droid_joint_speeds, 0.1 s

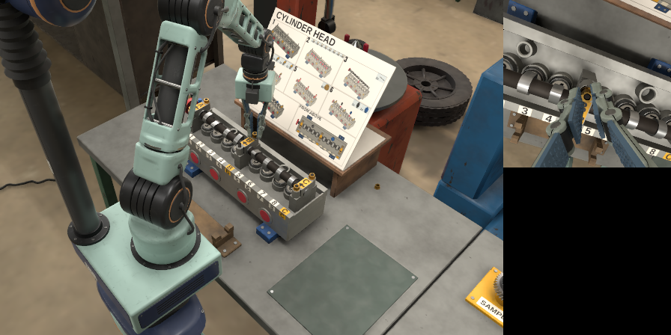R joints -22 24 3 110 -2 46 167, 444 182 216, 0 0 -100, 61 -79 0, 13. Torso joints 426. Base. Camera -250 -600 1120, 46 53 -71, 75 -66 0

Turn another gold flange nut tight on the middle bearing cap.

[-0.24, 0.00, -0.30, -0.01, 0.17, 0.01, 0.20, 0.83, -0.005, 0.000, 0.000, 0.00]
